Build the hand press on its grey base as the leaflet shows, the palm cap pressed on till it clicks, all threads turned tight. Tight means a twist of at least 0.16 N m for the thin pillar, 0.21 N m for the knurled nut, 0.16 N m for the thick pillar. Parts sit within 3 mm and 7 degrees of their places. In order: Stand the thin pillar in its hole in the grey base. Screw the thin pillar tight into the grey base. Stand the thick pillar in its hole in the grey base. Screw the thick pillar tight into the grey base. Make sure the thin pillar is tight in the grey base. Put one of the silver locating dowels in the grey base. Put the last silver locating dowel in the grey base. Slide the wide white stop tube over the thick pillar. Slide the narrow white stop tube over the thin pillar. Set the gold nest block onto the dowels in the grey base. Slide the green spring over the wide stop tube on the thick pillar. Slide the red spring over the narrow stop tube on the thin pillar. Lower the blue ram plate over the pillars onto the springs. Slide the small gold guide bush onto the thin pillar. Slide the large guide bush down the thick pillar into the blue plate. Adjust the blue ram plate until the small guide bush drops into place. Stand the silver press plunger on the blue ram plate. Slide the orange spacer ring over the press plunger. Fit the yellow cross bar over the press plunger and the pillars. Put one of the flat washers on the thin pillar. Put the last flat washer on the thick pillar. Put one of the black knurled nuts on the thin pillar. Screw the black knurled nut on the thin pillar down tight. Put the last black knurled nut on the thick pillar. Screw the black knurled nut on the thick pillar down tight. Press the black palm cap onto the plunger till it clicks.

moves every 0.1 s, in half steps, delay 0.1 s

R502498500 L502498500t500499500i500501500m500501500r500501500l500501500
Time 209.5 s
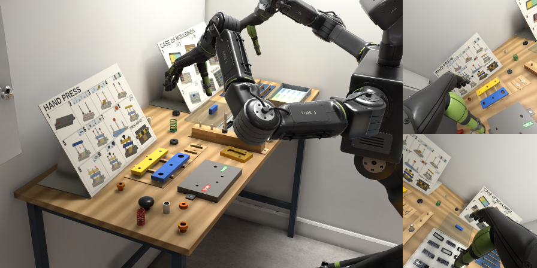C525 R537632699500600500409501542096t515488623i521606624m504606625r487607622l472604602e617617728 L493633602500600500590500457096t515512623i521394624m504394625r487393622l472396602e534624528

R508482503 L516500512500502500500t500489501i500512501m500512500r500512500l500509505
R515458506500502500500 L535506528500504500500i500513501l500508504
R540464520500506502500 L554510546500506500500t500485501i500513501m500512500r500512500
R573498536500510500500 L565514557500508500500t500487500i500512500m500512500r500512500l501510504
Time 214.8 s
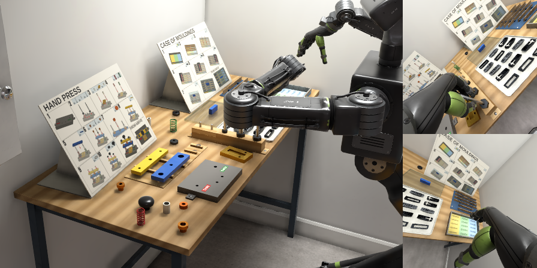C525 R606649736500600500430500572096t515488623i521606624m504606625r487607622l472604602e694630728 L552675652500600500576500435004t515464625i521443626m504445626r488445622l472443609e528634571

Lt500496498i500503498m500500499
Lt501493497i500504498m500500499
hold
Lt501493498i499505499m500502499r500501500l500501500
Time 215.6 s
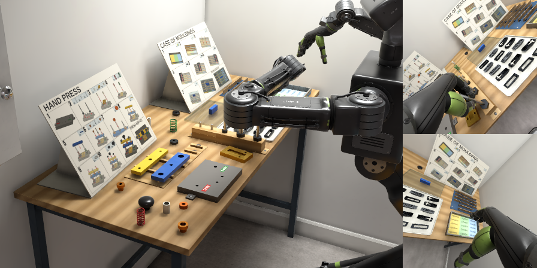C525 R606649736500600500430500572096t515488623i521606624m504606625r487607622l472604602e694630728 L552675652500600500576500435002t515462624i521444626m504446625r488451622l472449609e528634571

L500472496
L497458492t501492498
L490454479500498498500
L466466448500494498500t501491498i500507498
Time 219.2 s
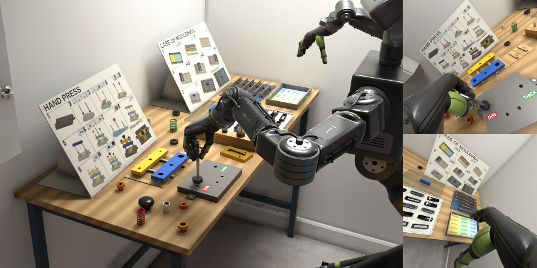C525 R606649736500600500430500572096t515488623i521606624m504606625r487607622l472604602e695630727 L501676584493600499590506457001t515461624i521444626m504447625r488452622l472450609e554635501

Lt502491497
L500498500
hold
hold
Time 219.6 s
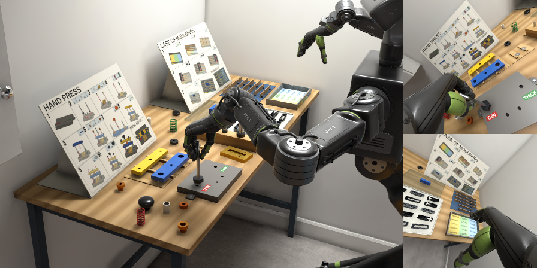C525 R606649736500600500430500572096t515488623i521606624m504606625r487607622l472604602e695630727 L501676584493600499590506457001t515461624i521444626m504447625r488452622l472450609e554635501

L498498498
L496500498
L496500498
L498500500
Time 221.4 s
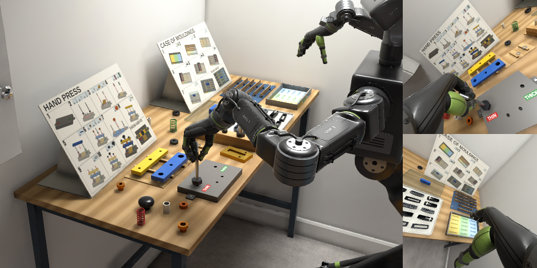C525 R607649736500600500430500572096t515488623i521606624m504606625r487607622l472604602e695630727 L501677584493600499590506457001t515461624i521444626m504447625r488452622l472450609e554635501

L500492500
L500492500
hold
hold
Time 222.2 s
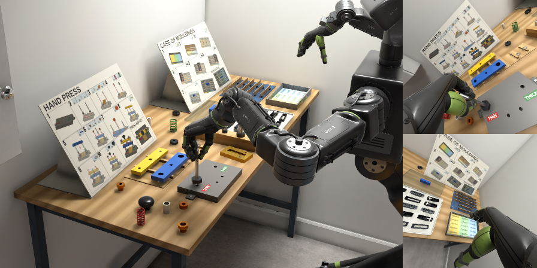C525 R606649736500600500430500572096t515488623i521606624m504606625r487607622l472604602e695630727 L501677583493600499590506457001t515461624i521444626m504447625r488452622l472450609e554635501

L504500498t503491498i499509497
L502502498
hold
L500502500
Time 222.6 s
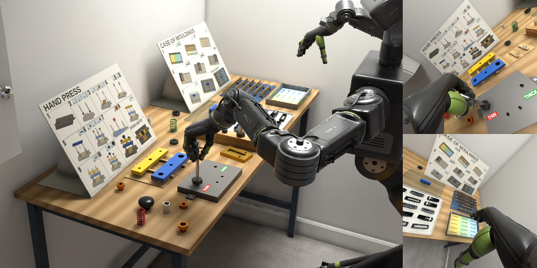C525 R606649736500600500430500572096t515488623i521606624m504606625r487607622l472604602e695630727 L501677583493600499590506457001t516461625i521444626m504447625r488452622l472450609e554635501

L500502500
L500502500
L500504500
L500508500
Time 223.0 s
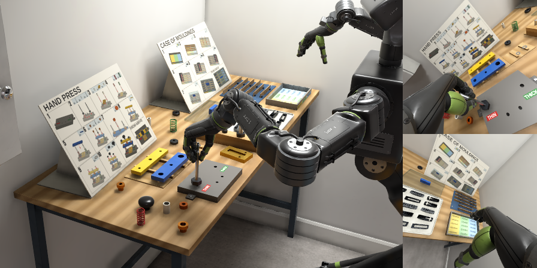C525 R607649736500600500430500572096t515488623i521606624m504606625r487607622l472604602e695630727 L501677583493600499590506457001t516461625i521444626m504447625r488452622l472450609e554635501

L500498500
hold
hold
hold
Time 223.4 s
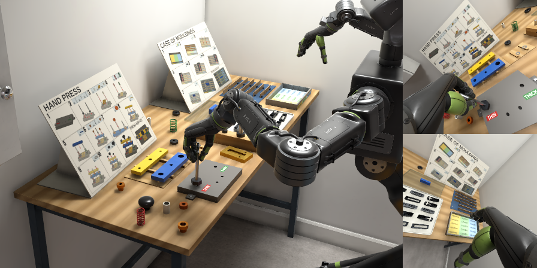C525 R607649736500600500430500572096t515488623i521606624m504606625r487607622l472604602e695630727 L501677583493600499590506457001t516462625i521444626m504447625r488452622l472450609e554635501

hold
Lt501491497
L502496500
L502492500
L500492498
L500494498
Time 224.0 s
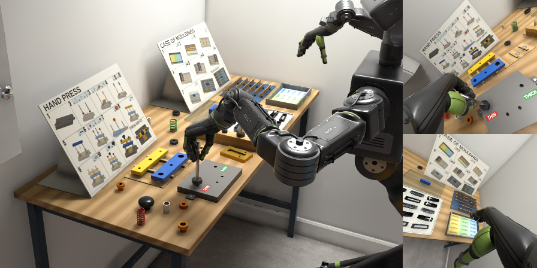C525 R606649736500600500430500572096t515488623i521606624m504606625r487607622l472604602e695630727 L501677583493600499590506457001t516462625i521444626m504447625r488452622l472450609e554635501

hold
hold
hold
hold
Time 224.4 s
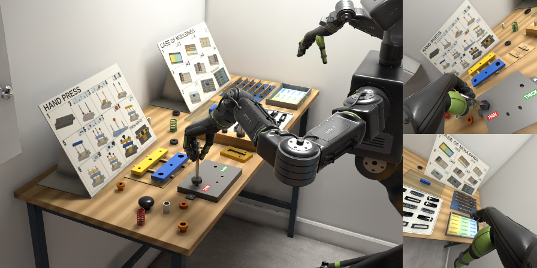C525 R606649736500600500430500572096t515488623i521606624m504606625r487607622l472604602e695630727 L501676583493600499590506457001t516462625i521444626m504447625r488452622l472450609e554635501

L500498502t501491497m499500500
L502500504
L504500504
L504502502
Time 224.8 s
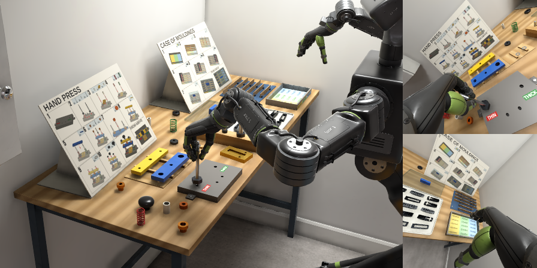C525 R606649736500600500430500572096t515488623i521606624m504606625r487607622l472604602e695630727 L501677584493600499590506457001t515461624i521444626m503447626r488452622l472450609e554635501

L500502500
L500502500
L500502500
L500502500
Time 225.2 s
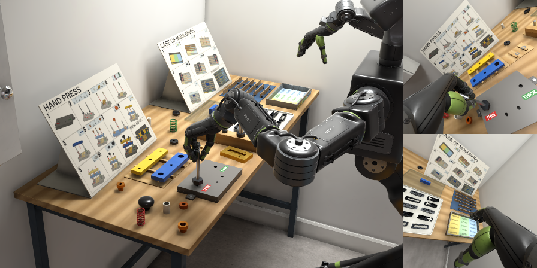C525 R606649736500600500430500572096t515488623i521606624m504606625r487607622l472604602e695630727 L501677584493600499590506457001t515461624i521444626m503447626r488452622l472450609e554635501

L500504498
L500498500
hold
L500498500
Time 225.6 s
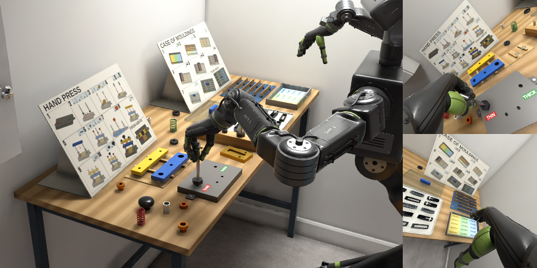C525 R607649736500600500430500572096t515488623i521606624m504606625r487607622l472604602e695630727 L501677584493600499590506457001t515461624i521444626m503447626r488452622l472450609e554635501

hold
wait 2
L500494498
L500492498
L500492500
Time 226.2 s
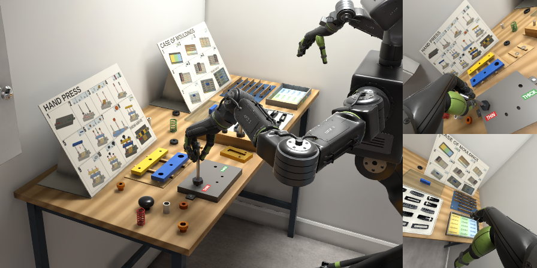C525 R606649736500600500430500572096t515488623i521606624m504606625r487607622l472604602e695630727 L501677584493600499590506457001t515461624i521444626m503447626r488452622l472450609e554635501

hold
hold
hold
hold
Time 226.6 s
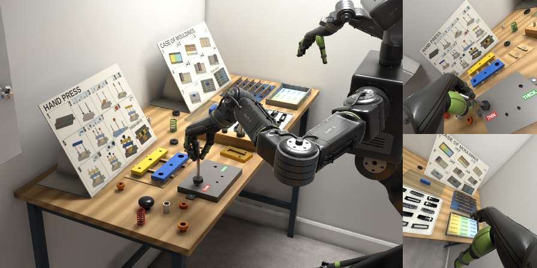C525 R606649736500600500430500572096t515488623i521606624m504606625r487607622l472604602e695630727 L502676584493600499590506457001t515461624i521444626m503446626r488452622l472450609e554635501

L500498498
L500500498
L498500498
L498500500
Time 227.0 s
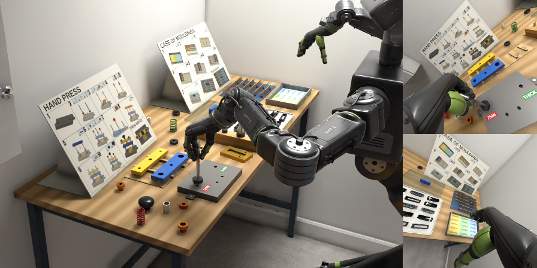C525 R606649736500600500430500572096t515488623i521606624m504606625r487607622l472604602e695630727 L501677584493600499590506457001t515461624i521444626m503447626r488452622l472450609e554635501

L500502500
hold
L502502498
L500502500
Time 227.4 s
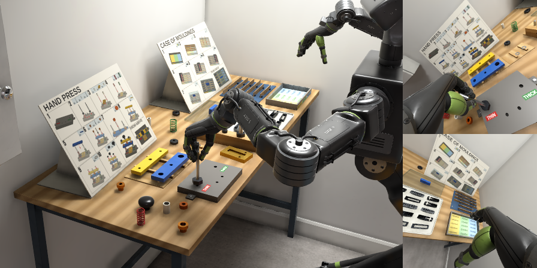C525 R606649736500600500430500572096t515488623i521606624m504606625r487607622l472604602e695630727 L501677584493600499590506457001t515461624i521444626m503446626r488452622l472450609e554635501

L500504500
L500506500
L500506500
L500498500
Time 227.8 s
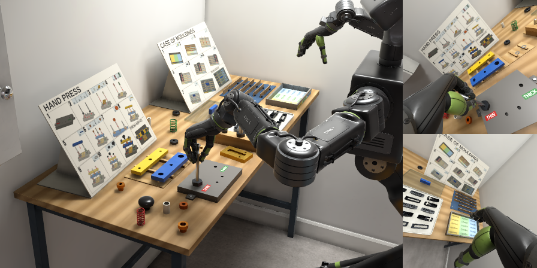C525 R607649736500600500430500572096t515488623i521606624m504606625r487607622l472604602e695630727 L501678583493600499590506457000t515461624i521446626m503447626r488452622l472450609e554636501

hold
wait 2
Lt500492497m501502499
hold
L500498500500508500500
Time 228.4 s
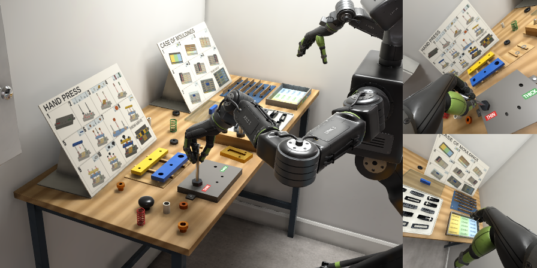C525 R607649736500600500430500572096t515488623i521606624m504606625r487607622l472604602e695630727 L501678583493600499590506457000t515461624i521446626m504446626r488452622l472450609e554636501

L502498500500538500500
L504500498500568500500
L504500498500578500500
L502500498500576500500t501490497i500506498m500503499
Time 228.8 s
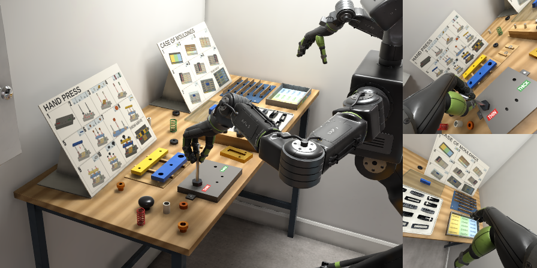C525 R606649736500600500430500572096t515488623i521606624m504606625r487607622l472604602e695630727 L501679583493600501571506430000t515461624i521446626m504447626r488452622l472450609e558635498

L500498500500576500500
L500498500502578500500
L500498500502582500500
L500498500500590500500
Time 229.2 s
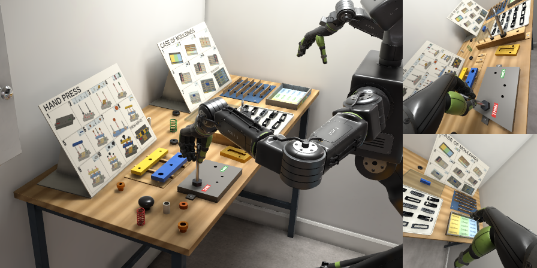C525 R606648736500600500430500572096t515488623i521606624m504606625r487607622l472604602e695630727 L501679582495600505523506403000t517460624i521446626m504448625r488452622l472450609e554636501

L500498500500602500500e442514559
L500498502500610500500
L498498502500614502500
L500498502500614502500
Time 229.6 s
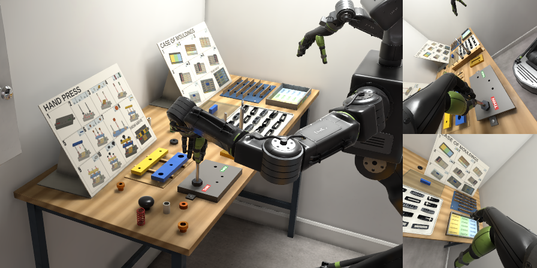C525 R606648736500600500430500572096t515488623i521606624m504606625r487607622l472604602e695630727 L500679582499600507451506413000t518460624i522446626m504449625r488452622l472450609e541640516

L500498504498610500500e442496605
L500498504496602500500e453474596
L501498506496586500500e466450576
Re500502500 L503498506498570500500e479436559
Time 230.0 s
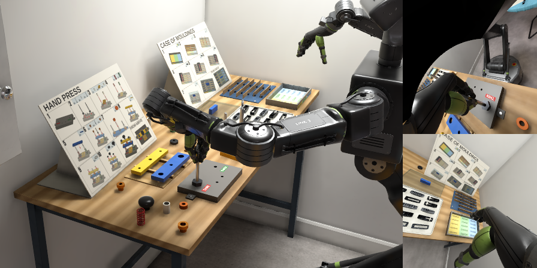C525 R606649736500600500430500572096t515488623i521606624m504606625r487607622l472604602e695630727 L500679582505600506404506471000t519460624i522445626m504450624r488452622l472450609e531635535

L503498506498566502500t495491497m500498501e486428554
L501498506498570502500e491426559
L501498506498576502500e495436559
L501498506498566502500e497454547
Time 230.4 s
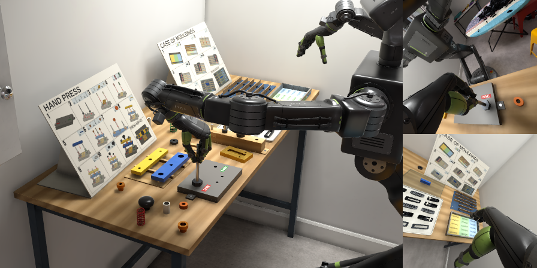C525 R606648736500600500430500572096t515488623i521606624m504606625r487607622l472604602e695630727 L500679582507600503402506521000t520459624i522445626m504449625r488452622l472450609e529620546

L502498504498536500500t493493497i499508497m500500499
hold
hold
hold
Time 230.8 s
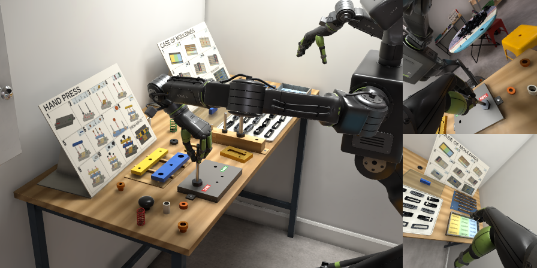C525 R606649736500600500430500572096t515488623i521606624m504606625r487607622l472604602e695630727 L499679582507600501410506542000t520459624i522444626m504449624r488452622l472450609e529618549

L502496500500500500500
hold
Lt492493497
hold
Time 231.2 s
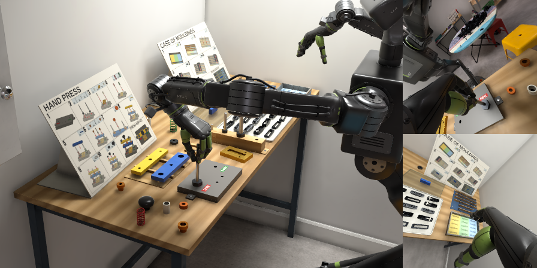C525 R606649736500600500430500572096t515488623i521606624m504606625r487607622l472604602e695630727 L499679582508600502410506542000t520459624i522445626m504448624r488452622l472450609e529618549

L502498502t495496498i499505498
Lt499499500i500501500
Lt501502500i500498500m500499500r500498500l500498500
Lt500504500i500497500m500496500r500496500l500496500
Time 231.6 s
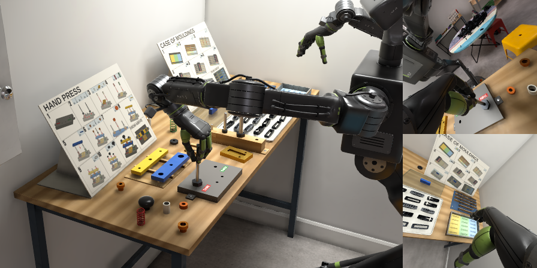C525 R606649736500600500430500572096t515488623i521606624m504606625r487607622l472604602e695630727 L499679582508600502410506542000t520459624i522444626m504448624r488452622l472450609e529618549

Lt499507500i500493499m500491500r500490500l500492500
Lt496513501i500490499m500486501r500488500l500483500
Lt496510501i499490499m500490501r500491499l500486500
L502498496i499496500r500491500
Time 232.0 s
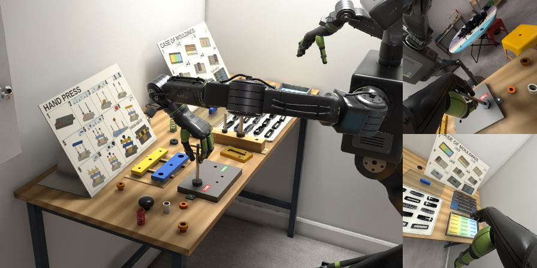C525 R606649736500600500430500572096t515488623i521606624m504606625r487607622l472604602e695630727 L499679583507600502410506543018t518469624i522435625m504437625r488441622l472437609e529618549

Lt498501500i499501500
hold
L502494498
L502484500e503482506
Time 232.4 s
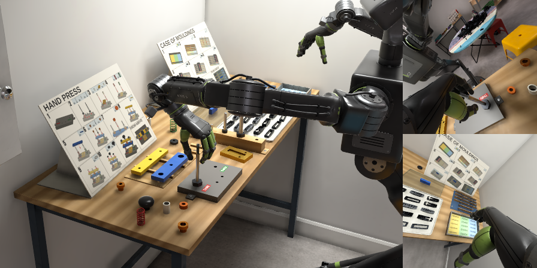C525 R606649736500600500430500572096t515488623i521606624m504606625r487607622l472604602e695630727 L499679583507600501410506542023t515472624i521434625m504434625r488434622l473432609e529618549

L504466502498502502500e507462509
L504440502498500502500e514440515
L504430500498486500500e518436514
L502450500496448500500e509476491
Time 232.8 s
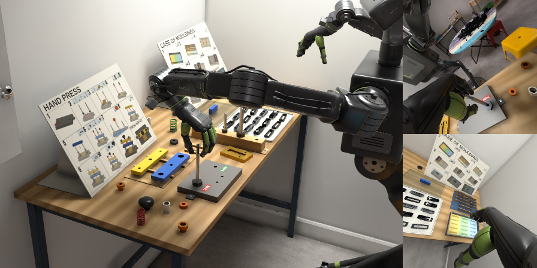C525 R606649736500600500430500572096t515488623i521606624m504606625r487607622l472604602e695630727 L500670583506600500409506541023t515472624i521434625m504434625r488434622l473432609e531607552

L502478498490412501500e499522458
L502492496488398499500e503534435
L499492494490396499500e510524426
L502490498490394497500e519518419
